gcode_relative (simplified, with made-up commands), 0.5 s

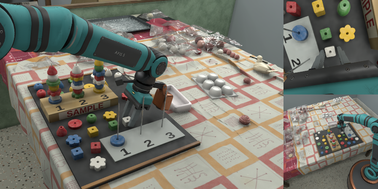R 603 296 29, -33 -5 -94, -16 99 0, 41. Camera 337 -487 636, 31 80 -52, 94 -33 7

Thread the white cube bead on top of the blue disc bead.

G91 G1 X-0.5 Y0.4 Z0.1 A0.0 B0.0 C0.0 S20.5
